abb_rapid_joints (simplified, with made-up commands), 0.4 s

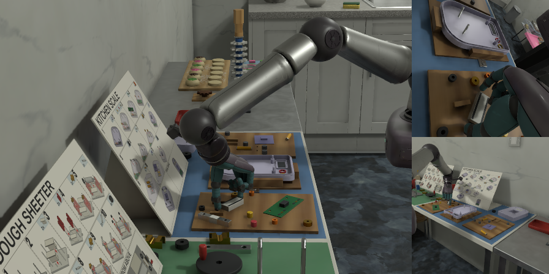R joints -42 69 10 46 -21 101 165, 475 360 25, 0 0 -100, -39 -92 0, 42, tips 15 8 124, 15 86 125, 7 44 74, -10 40 66, -21 39 60. Torso joints 639. Base. Camera 60 1636 641, 33 -89 -33, -94 -34 -2
MoveAbsJ [-42.5,69.3,10.4,45.6,-20.5,101.2,164.9], v10, fine, tool0;
g_MoveTo 42.3;
Set_thumb [15.2,7.6,124.5];
Set_index [15.4,86.1,125.4];
Set_middle [6.6,43.8,73.8];
Set_ring [-9.9,40.0,66.4];
Set_little [-21.3,39.3,59.8];
Set_torso [638.6];
Set_base [0.0,0.0,0.0];

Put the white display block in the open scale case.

MoveAbsJ [-42.5,69.4,10.4,45.6,-20.5,101.0,164.9], v10, fine, tool0;
g_MoveTo 35.4;
Set_thumb [15.2,12.6,124.5];
Set_index [15.4,81.1,125.4];
Set_ring [-10.7,40.1,66.0];
Set_little [-21.1,39.3,59.0];
Set_base [0.0,-0.1,0.0];
